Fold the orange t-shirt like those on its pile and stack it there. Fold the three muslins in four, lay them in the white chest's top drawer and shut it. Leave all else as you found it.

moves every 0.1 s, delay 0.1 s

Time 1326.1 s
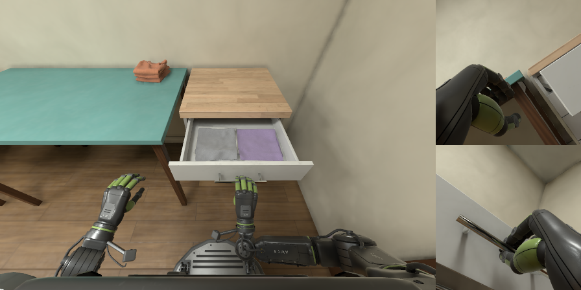C548 R519628325500514599500401514000t514539624i520547624m505547622r487547622l471553610e590619264 L432618313515553584491585448029t515475624i521431625m504432625r488431622l473429609e414605186 E500548

R500498523i499485493
R500498522
R500498522
R499498522
R499498523
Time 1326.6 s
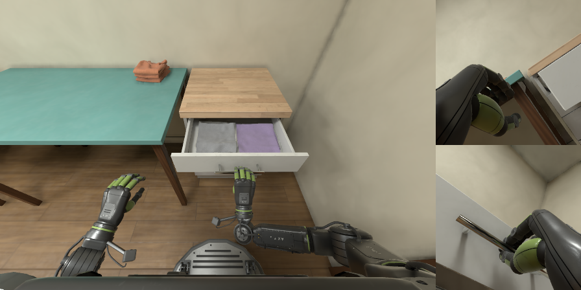C548 R519628336500514599500401514000t514539624i521547625m505547622r487547622l471553610e589618268 L432618313515553584491585448029t515475624i521431625m504432625r488431622l473429609e414605186 E500548

R500498523
R500498522
R499498522
R499498522
R500498522
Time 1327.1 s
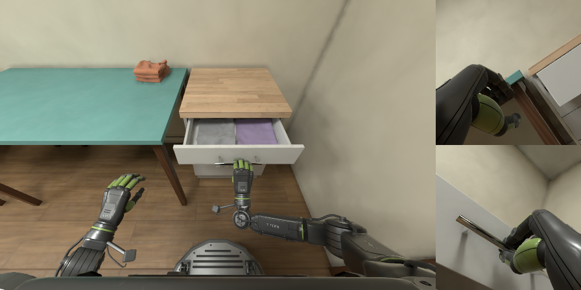C548 R519628346500514599500401514000t514539624i521547625m505547622r487547622l471553610e586617273 L432618312515553584491585448029t515475624i521431625m504432625r488431622l473429609e414605186 E500548

R500498522
R500499522
R500499522
R500498523
R500499523
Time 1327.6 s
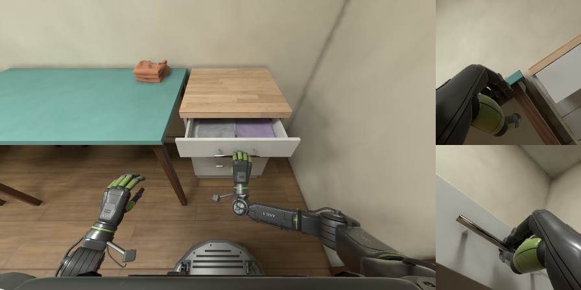C548 R519628357500513599500401513000t514539624i521547625m505547622r487547622l471553610e583616277 L432618312515553584491585448029t515475624i521431625m504432625r488431622l473429609e415605186 E500548

R500499522
R500499522
R500499522
R500499522
R500499522
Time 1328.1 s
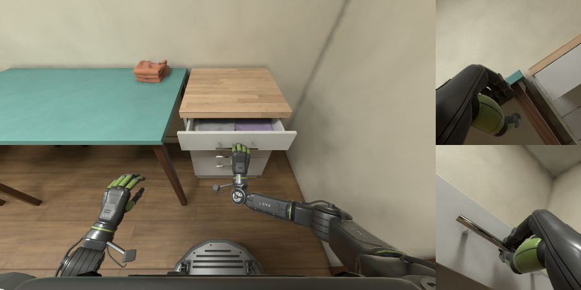C548 R519628368500513599500401513000t514539624i521548625m505547622r487547622l471553610e579615282 L432618312515553584491585448029t515475624i521431625m504432625r488431622l473429609e415605186 E500548

R500499522
R500499522
R500499522
R500499522
R500499522
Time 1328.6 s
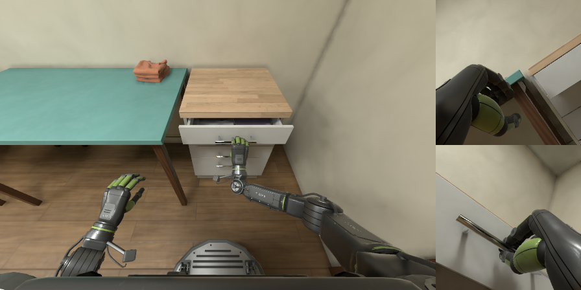C548 R519628378500513599500401513000t514539623i521548625m505547622r487547622l471553610e574613286 L432618312515553584491585448029t515475624i521431625m504432625r488431622l473429609e415605186 E500548

R500499522
R500499520
R500500516
R500499511
R500499506
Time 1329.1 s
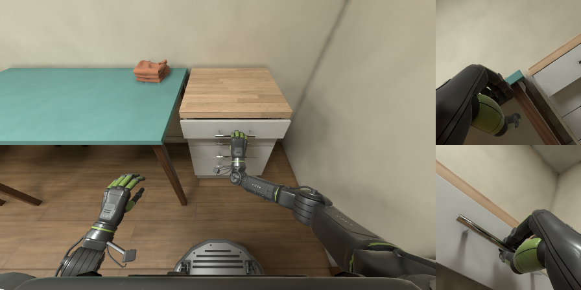C548 R519628388500513599500401513000t514539623i521548625m505547622r487547622l471553610e568611291 L432618312515553584491585448029t515475624i521431625m504432625r488431622l473429609e415605186 E500548

hold
hold
hold
R500500503
R500500505
R500500506499499501500
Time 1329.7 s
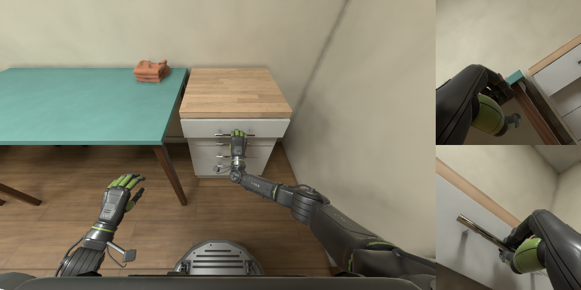C548 R519628390500513599500401513000t514539623i521548625m505547622r487547622l471553610e567611291 L432618312515553584491585448029t515475624i521431625m504432625r488431622l473429609e415605186 E500548

R500500506
R500500506
R500500507
R500500507
R500500506
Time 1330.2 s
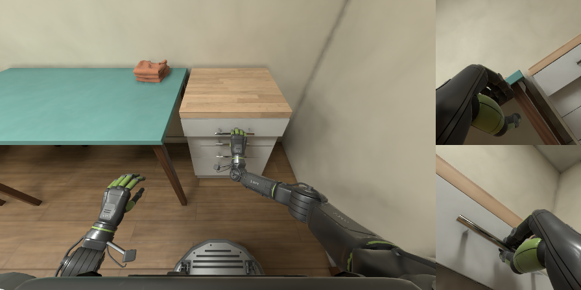C548 R519628392499514599500401514000t514539623i521548625m505547622r487547622l471553610e565610292 L432618312515553584491585448029t515475624i521431625m504432625r488431622l473429609e415605186 E500548

R500500506
R500500506
R500500506
R500500506
R500500506
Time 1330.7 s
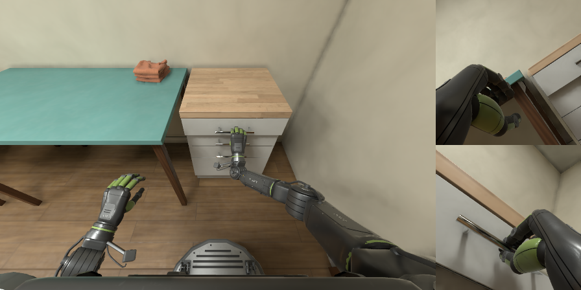C548 R519628395499514599500401514000t514539623i521548625m505547622r487547622l471553610e563609294 L432618312515553584491585448029t515475624i521431625m504432625r488431622l473429609e415605186 E500548

R500500506
R500500506
R500500507
R500500507
R500500506
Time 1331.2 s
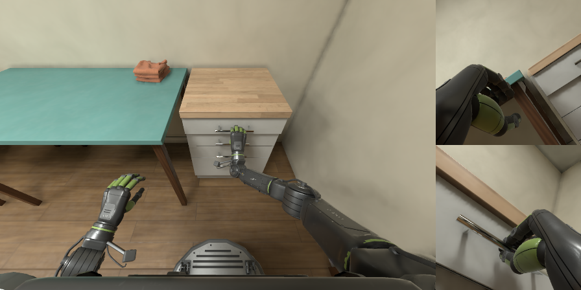C548 R519628397499514599500401514000t514539623i521548625m505547622r487547622l471553610e561609295 L432618312515553584491585448029t515475624i521431625m504432625r488431622l473429609e415605186 E500548

R500500505
R500500505
R500500505
R500500505
R500500505
